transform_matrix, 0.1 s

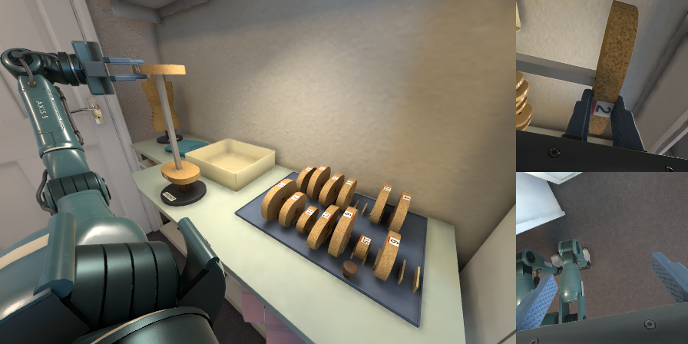R 300 -358 221, 0 0 -100, 0 -100 0, 110. L 217 718 427, 100 -10 0, 0 0 100, 21. Base. Head 50 28. Camera 88 70 423, 57 68 -47, 77 -64 0
right matrix: 1.000 -0.001 -0.001 0.300 -0.001 -1.000 -0.001 -0.358 -0.001 0.001 -1.000 0.221; gripper: 0.110
left matrix: 0.096 -0.003 0.995 0.217 0.995 0.003 -0.096 0.718 -0.002 1.000 0.003 0.427; gripper: 0.021
base: 0.000 0.000 0.000
head: 0.872 0.490

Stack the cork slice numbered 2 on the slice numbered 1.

right matrix: 1.000 -0.001 -0.001 0.300 -0.001 -1.000 -0.001 -0.358 -0.001 0.001 -1.000 0.222
left matrix: 0.097 -0.002 0.995 0.217 0.995 0.003 -0.097 0.717 -0.003 1.000 0.002 0.403; gripper: 0.016
head: 0.871 0.490
